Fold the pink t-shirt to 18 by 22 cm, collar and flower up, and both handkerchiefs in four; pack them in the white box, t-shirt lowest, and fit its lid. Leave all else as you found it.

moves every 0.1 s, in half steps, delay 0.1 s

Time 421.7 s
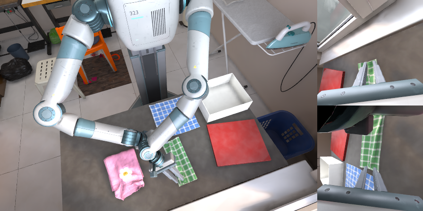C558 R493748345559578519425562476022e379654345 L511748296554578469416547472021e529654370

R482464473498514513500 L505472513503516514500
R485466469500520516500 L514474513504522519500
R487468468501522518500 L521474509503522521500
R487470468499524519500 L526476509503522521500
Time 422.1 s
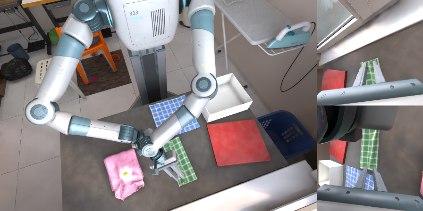C558 R489742341555582512420557479022e377648343 L512743298548582469413543478021e539650368

R488470470499522519500 L529474507505522520500
R488468467496522518500 L531476506506520519500e592470508
R490466466496522518500 L531476506506520519500e586470509
R490468466496524518500 L531476506505518520500
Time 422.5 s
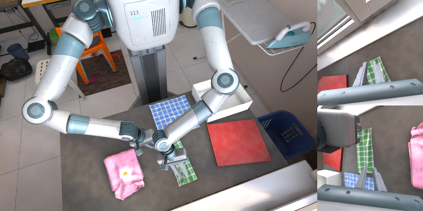C558 R487737335547588503412547490022e377645341 L517739299534588466406532491021e557645368

R491468468495524519500 L531476506506518519500
R489468469495522519500 L531476506506518519500
R490468466495522519500 L531476506506518519500
R490468466495522519500 L532476507506518519500
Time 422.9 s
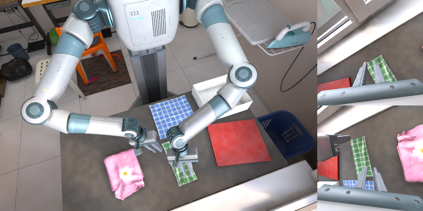C558 R485732329536593495407536503022e380641339 L522735300519592466402521503021e572641371

R489470469494522517500 L529478507506518519500
R493478479495514512500 L521484504503512514500
hold
L502496503
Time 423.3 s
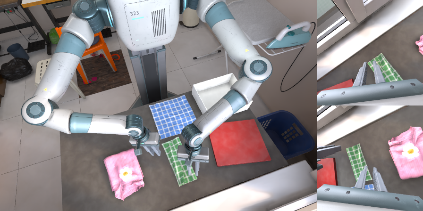C558 R483726323525596488405527514022e385638336 L528731300504595468401509514021e584638376

hold
R499498503 L499498503
hold
hold
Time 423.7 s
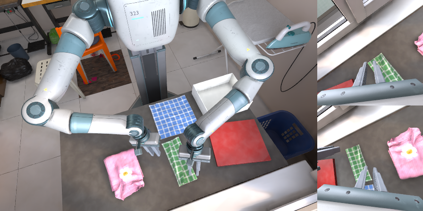C558 R483726322525596488405526514022e385638336 L528731300504595468401509514021e584638376

R502498503
R504498502 L501500502
hold
hold
hold
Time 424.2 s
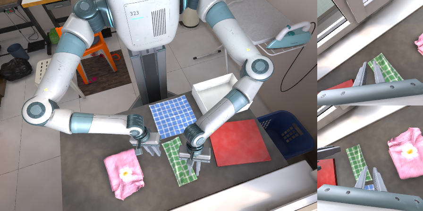C558 R483726323525596488405526514022e385638335 L528731300504595468401509514021e584638376

R509508516500494504500 L496506500501494502500
R518518527502488508500 L490512499502488503503
R524526535501482511500 L486518499502482503500
R527526535501480511500 L487520498502480503504
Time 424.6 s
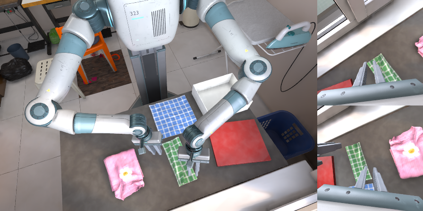C558 R486729326522597490403523508022e390639334 L526733300504595469401507508021e582640375

R527526535501480511500 L487520498502480503500
R525524536502480512503e556506489 L487518498502480503505e469514490
R525524536502480512500e558502488 L487518498502480503500
R525524536501480511500 L485518497502480503500
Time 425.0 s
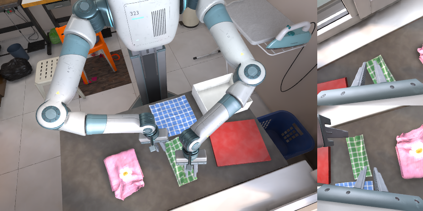C558 R490733331517598493401517497025e396641333 L524737299506596471400505497026e578642374

R525526536503480510500 L486518496502480503500
R525526536503480510500 L486518496502480503503
R525526536502480512500 L485518497502482503500
R525526536501480511503 L487518498502482503500
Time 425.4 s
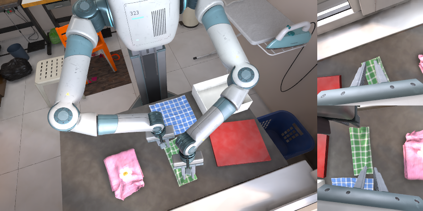C558 R494738337511599497402510485025e406642332 L522740298507596473401503485029e573645373

R525526536501480511500 L486518499502480503500
R525526536503480510500 L487518498502480503500
R525526536501480511500 L486518496502480503500
R523528533501482511500 L486520496502482503503
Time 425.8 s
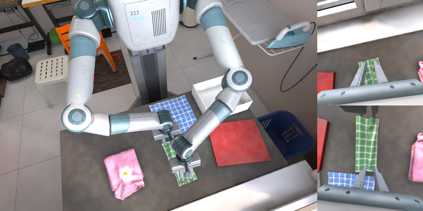C558 R499743343504600499404504473028e416644332 L519744297508597476404502473029e568648373

R516542523502488508500 L490530499
R507554512 L496538500501494502500
R502550503 L499536503
R501534502 L501528502
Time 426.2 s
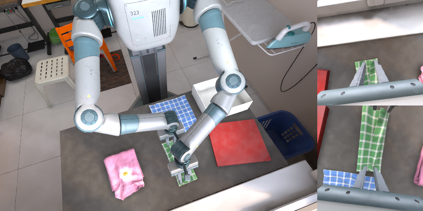C558 R501752347500600501406500467028e425649333 L518750297508597478406500466032e563652373

R501522502 L498518501
R501516502 L499516503
R499516503 L499516503
R499516503 L501516502
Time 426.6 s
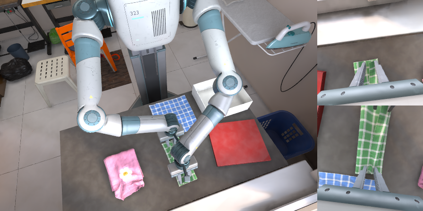C558 R501757347500600500406500467028e426652335 L517755297508597478406500466032e560655373

L501510502
R500504500500500500495 L499502503498500501494
R498498501 L499498503
R497498502500500500496 L497498502500500500495
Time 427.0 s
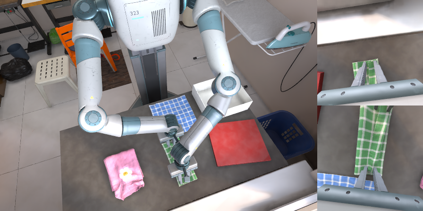C558 R501758347500600501406500467023e426653335 L517756297508597477406500466026e559656374

R496498500 L496498500
R495498498500500500496 L493498499500500500494
R493498499 L496498500e487496494
R494498501498500501496 L494496501499500498495
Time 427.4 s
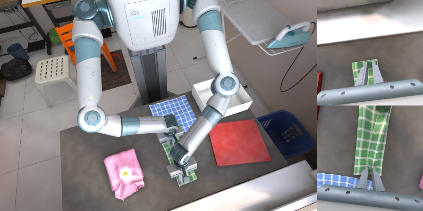C558 R500758347500600501406500467015e425653335 L516756296508597478406500466015e559656374

R496498500 L496496500
R496498500500500500497 L493496499500500500497
R495498498 L493498499
R493500499 L493498499500500500495
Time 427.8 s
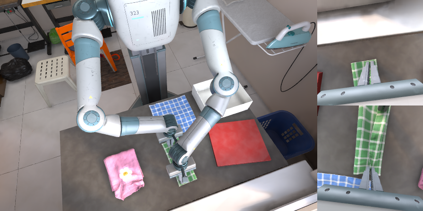C558 R500758346500600500406500467007e424653335 L516756296509597478406501466005e557655373

R493500499 L494498501
R494500501 L494498501
hold
hold
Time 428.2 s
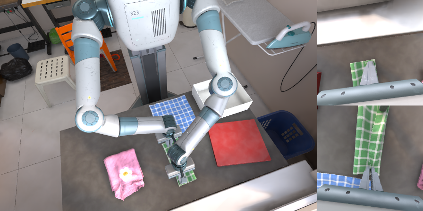C558 R499758346500600501406501467007e423653335 L514756296509597478406501466000e556656373

R498500501
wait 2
L502490503498500501514
L505484504500500500527
L505480504
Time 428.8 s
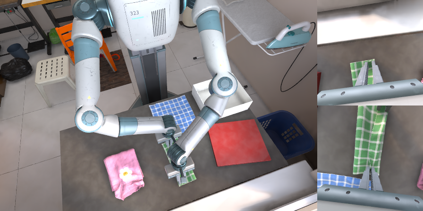C558 R498758346500600501406501467007e423653335 L514755296509597477406500466027e557655373

L503482505500500500514
L503482505
L503480505500500500513
L503480505
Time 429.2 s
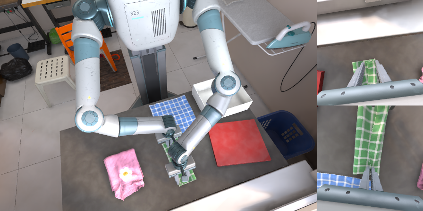C558 R499758346500600501406500467007e423653335 L515752296509597477406500466054e559654372

L505482504
L502486503
L501492502
hold
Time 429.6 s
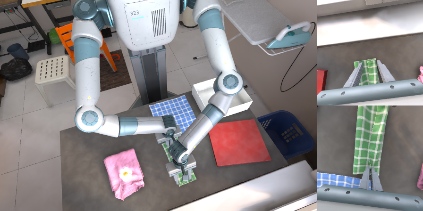C558 R499758346500600501406500467007e423653335 L515750296509597478406501466054e560652372

hold
L498502501501500502489
L500506500501500502478
L500508500503500501500
L498508501503500501489
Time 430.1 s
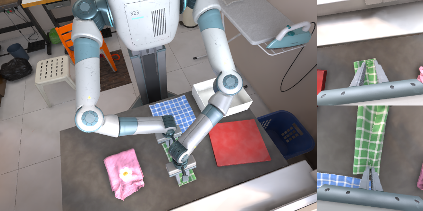C558 R499758346500600501406500467007e423653335 L515751296508597478406500466032e560653372

L498506501504500502500
L498508501
L498510501503500501500
L498514501
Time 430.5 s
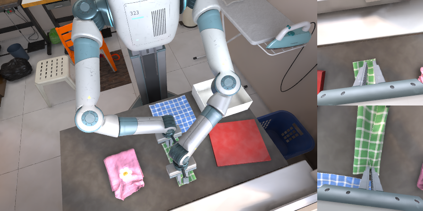C558 R498758346500600501406500467007e423653335 L515753296507598480406500466021e558654372

L499516503
L501516502
L501516502
L501514502
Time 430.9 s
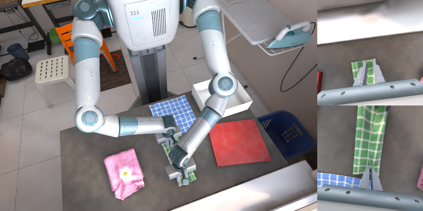C558 R498758346500600501406500467007e423653335 L515756296507598481406500466021e555656373

L499510503
L499504503500500500496
hold
L497498502500500500493
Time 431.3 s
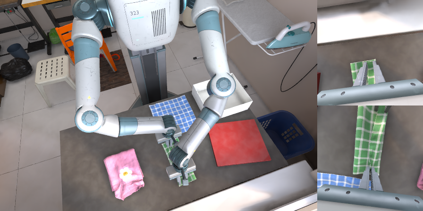C558 R498758346500600501406500467007e423653335 L515758296507598481406500466017e554657373

hold
L496498500498500501497
L496498500
L496498500500500500497
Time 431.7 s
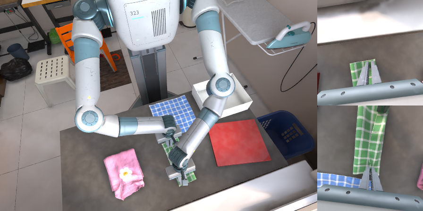C558 R498758346500600501406500467007e423653335 L514758296507598481406500466008e554657373

L496496500
L496498500
L496498500
L497498502
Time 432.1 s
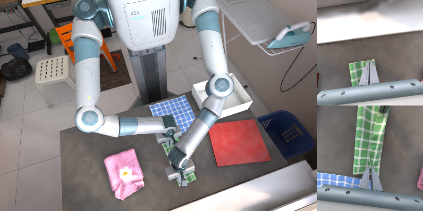C558 R498758346500600501406500467007e423653335 L514758295507598481406500466001e552657373

hold
hold
L499498503
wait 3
R505486504 L507482505497500499500
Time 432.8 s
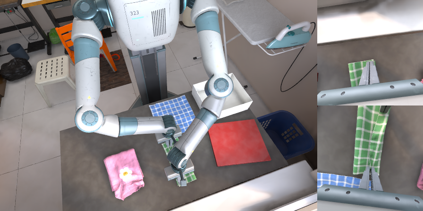C558 R498758346500600501406500467007e423653335 L513758295507598481406500466001e552657373

R508472507 L516466507e532478496
R511460507 L523452508497500499500
R514458508498500501495 L523450508497500499495
R514458508 L522452511
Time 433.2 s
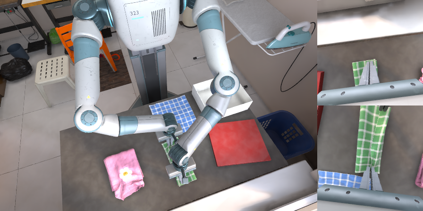C558 R500753347500600500406500467002e424650334 L516751296508597479406500466000e560653372

R514458508 L521452509497500499500
R512462509 L523454508
R514464508 L524458510497500499500
R518468511 L527462510
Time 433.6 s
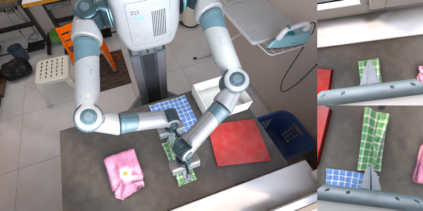C558 R502746348500600500406500467002e425646333 L520743297508597478406500466000e567649373

R521472513500498500500 L529468511497500499500
R524476514 L532474512
R526478513 L535476513499498498500e531482506
R526480513 L533476514499498498500
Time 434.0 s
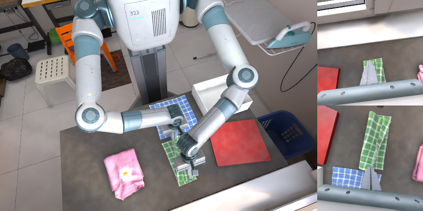C558 R507741350500600500406500466002e429645332 L526739299509597476406500466000e575646374

R527480515 L533478514
R527480515500498500500 L534480515497500499500
R527480515 L535478513
R527480515 L535478513497498499500
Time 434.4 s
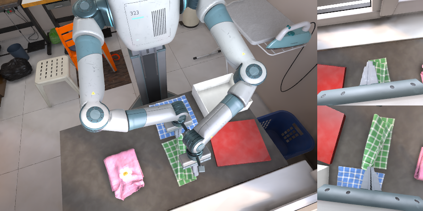C558 R511738352500600500406500465002e434643332 L532735301509596475406500465000e581643376

R525482516 L532478512
R515488510 L522486511
hold
R501498502
